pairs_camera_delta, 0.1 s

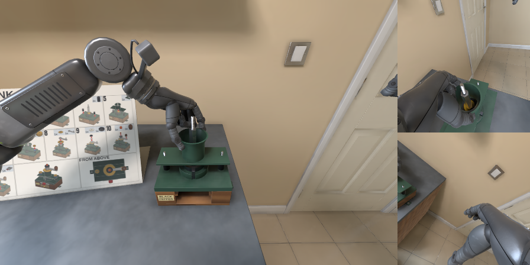R 323 -42 190, 0 86 52, 0 -52 86, 96, tips 15 -12 123, 21 106 124, 4 106 125, -13 107 122, -28 104 102. L -17 15 358, 30 93 22, -70 37 -61, 35, tips 16 -12 124, 15 -81 125, 6 -45 63, -10 -43 56, -22 -42 51. Base. Head 0 17. Camera 367, 0 -86 -52

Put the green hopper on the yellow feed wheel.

R: thumb thumb_x=+0 thumb_y=+0 thumb_z=+0 | L: position x=+0 y=+4 z=+3 grip=-15 thumb thumb_x=+2 thumb_y=-21 thumb_z=-3 index index_x=+2 index_y=+20 index_z=-3 middle middle_x=+0 middle_y=+0 middle_z=+0 ring ring_x=+0 ring_y=+0 ring_z=+0 little little_x=+1 little_y=+0 little_z=+0 | base forward=+0 left=+0 turn_left=+0.0 | head pan=+0.1 tilt=+0.2
